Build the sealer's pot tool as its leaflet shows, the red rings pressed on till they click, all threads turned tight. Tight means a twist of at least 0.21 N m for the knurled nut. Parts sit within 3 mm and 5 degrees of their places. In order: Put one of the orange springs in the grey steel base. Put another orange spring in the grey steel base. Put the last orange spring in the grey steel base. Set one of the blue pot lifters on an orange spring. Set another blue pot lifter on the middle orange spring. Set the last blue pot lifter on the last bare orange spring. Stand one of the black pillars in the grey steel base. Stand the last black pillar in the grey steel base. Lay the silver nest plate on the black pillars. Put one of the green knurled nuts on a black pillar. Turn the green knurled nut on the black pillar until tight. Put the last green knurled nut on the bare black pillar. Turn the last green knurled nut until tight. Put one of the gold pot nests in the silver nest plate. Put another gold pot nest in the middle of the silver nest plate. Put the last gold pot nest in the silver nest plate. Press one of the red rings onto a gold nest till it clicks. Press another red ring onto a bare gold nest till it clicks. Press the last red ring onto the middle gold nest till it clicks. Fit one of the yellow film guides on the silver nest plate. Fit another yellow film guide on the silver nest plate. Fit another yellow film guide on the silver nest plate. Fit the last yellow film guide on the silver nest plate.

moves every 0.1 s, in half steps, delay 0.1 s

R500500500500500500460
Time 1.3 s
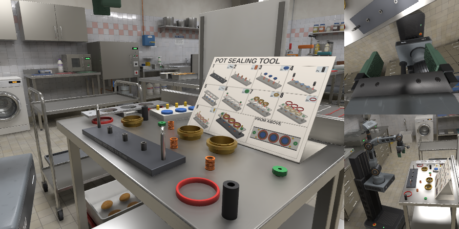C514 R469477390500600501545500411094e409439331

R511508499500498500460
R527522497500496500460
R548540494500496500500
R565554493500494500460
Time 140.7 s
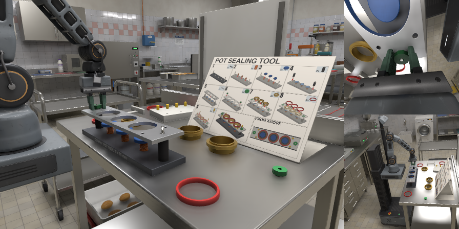C514 R436546455500600500413500451029e398439406

R500500500500538500500
R500500500500516500500
hold
hold
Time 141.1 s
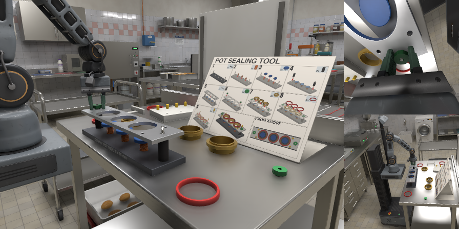C514 R436546455500600500406500465029e397439406

R500500500500504500510
R500500500500504500509
hold
R500500500500502500500
hold
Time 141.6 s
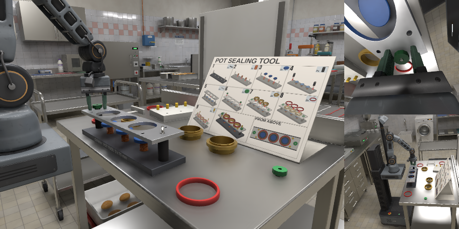C514 R436547455500600500406500467039e398439406

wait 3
R501494498
R501488498
R500480500
R503472500500500500511
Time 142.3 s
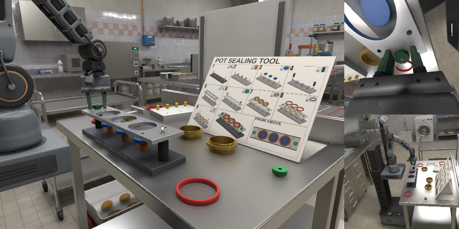C514 R436545455500600500406500467038e397439406

R510464495498498499500
R519464487498496499500
R539480473496490499500
R561498460493486499500
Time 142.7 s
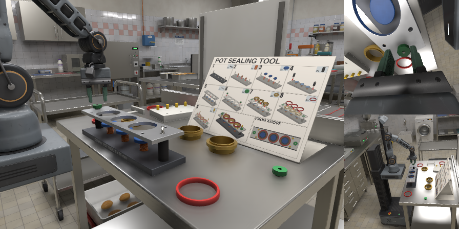C514 R438539454501600500406501466039e394439402

R579508449491482498500
R587510443493480496500
R592508440491478495500
R595508439491478495500
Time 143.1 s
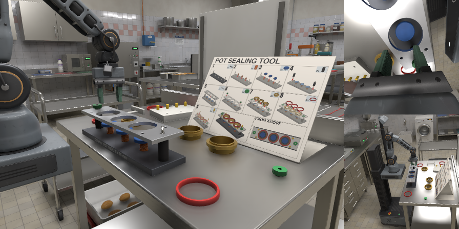C514 R456539443503600495412500453049e400440406

R596506438492478493500
R596506438492478493500
R595504439491478492500
R595506439491478492500
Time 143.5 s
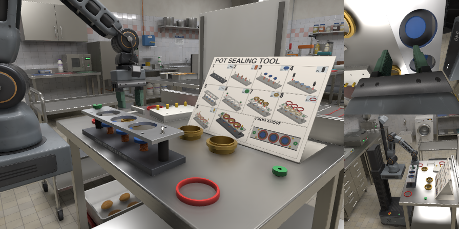C514 R476540430507599490421500439049e411441409

R595506439491478492500
R596506438492478493500
R596506441494478492500
R595506439494478492500
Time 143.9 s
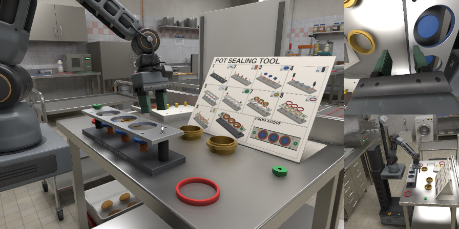C514 R496541418514598487431500428049e423445408

R595506439492478491500
R596510441492478491500
R595518442494478492500
R595522442495478490500
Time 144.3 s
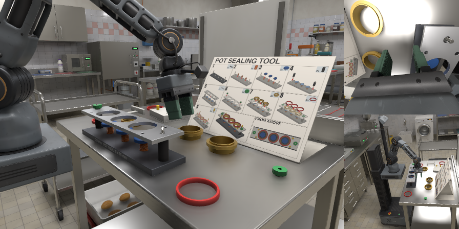C514 R516543405522596485443500418049e436451405

R592526442495478490500
R592526442495478490500
R594528444495478490500
R594528444496478489500
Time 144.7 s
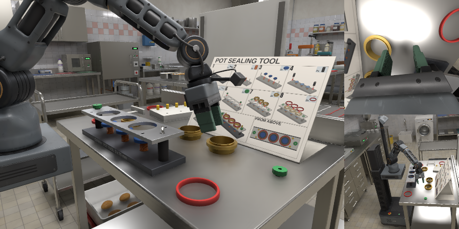C514 R536548393529595486457500410049e449461401

R593526445498478490500
R593526445498478490500
R591528447498480490500
R584530449498482490500
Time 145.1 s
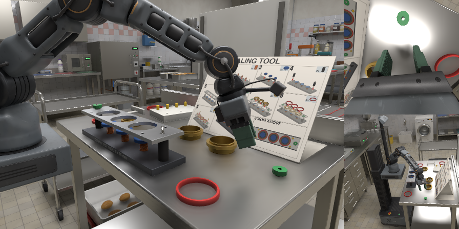C514 R555553382537592489471500404049e461476394

R567526460497484492500
R548520473498488493500
R527510487
R514506493500498497500
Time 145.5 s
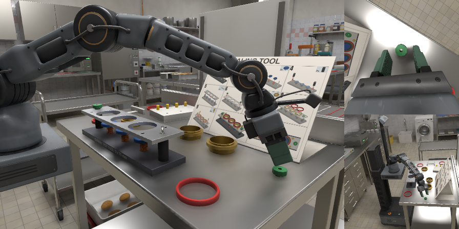C514 R567558375542591492481500402049e466488391

hold
hold
hold
R506506508
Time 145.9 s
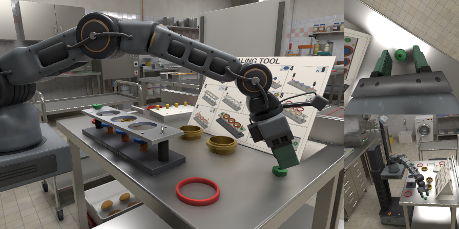C514 R569559374543590492481500402049e467490390

R512514513
R509526511
R503532503
R500528500
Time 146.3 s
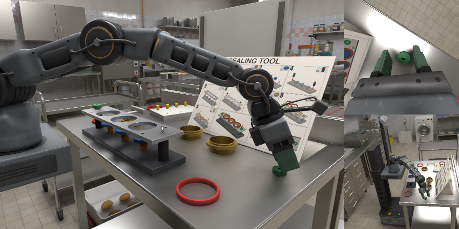C514 R570563376543590492481500402049e468495391

R500522500
R500512500
hold
hold
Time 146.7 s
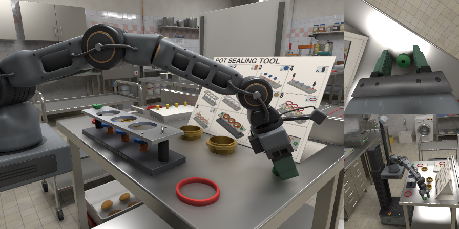C514 R570566376543590492481500402049e469496391

R500500500500500500473
hold
hold
hold
hold
